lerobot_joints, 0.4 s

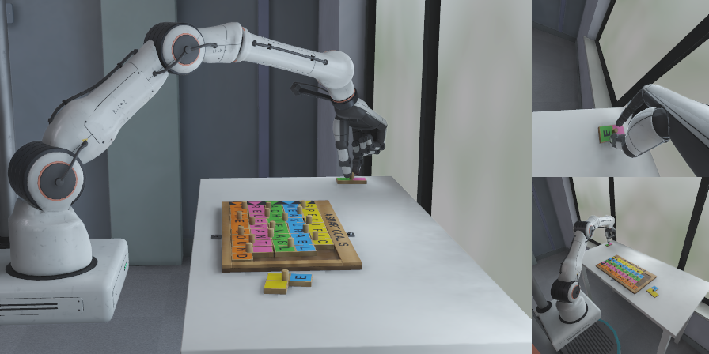R joints -31 44 60 5 49 -42, 717 464 38, 0 0 -100, 64 77 0, 7, tips 22 46 176, 22 87 178, 9 62 105, -14 57 94, -30 55 84. Torso joints 304. Base. Camera 384 -1474 448, 6 97 -22, 100 -6 0
{"j1.pos": -30.6, "j2.pos": 44.0, "j3.pos": 59.9, "j4.pos": 4.7, "j5.pos": 48.9, "j6.pos": -41.8, "grip.pos": 5, "thumb_x.pos": 21.8, "thumb_y.pos": 46.0, "thumb_z.pos": 176.5, "index_x.pos": 22.0, "index_y.pos": 87.4, "index_z.pos": 178.3, "middle_x.pos": 8.8, "middle_y.pos": 61.7, "middle_z.pos": 105.4, "ring_x.pos": -13.9, "ring_y.pos": 57.1, "ring_z.pos": 93.5, "little_x.pos": -30.5, "little_y.pos": 55.3, "little_z.pos": 84.5, "t1.pos": 304.0, "forward.pos": 0.0, "left.pos": 0.0, "turn_left.pos": 0.0}

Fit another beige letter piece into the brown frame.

{"j1.pos": -30.6, "j2.pos": 44.1, "j3.pos": 60.5, "j4.pos": 5.1, "j5.pos": 48.2, "j6.pos": -41.8, "grip.pos": 0, "thumb_x.pos": 21.1, "thumb_y.pos": 51.6, "thumb_z.pos": 176.5, "index_x.pos": 23.1, "index_y.pos": 78.3, "index_z.pos": 178.5, "middle_x.pos": 8.8, "middle_y.pos": 61.8, "middle_z.pos": 105.1, "ring_x.pos": -13.9, "ring_y.pos": 57.1, "ring_z.pos": 93.6, "little_x.pos": -30.1, "little_y.pos": 55.3, "little_z.pos": 84.5, "t1.pos": 304.0, "forward.pos": -0.1, "left.pos": 0.1, "turn_left.pos": 0.0}
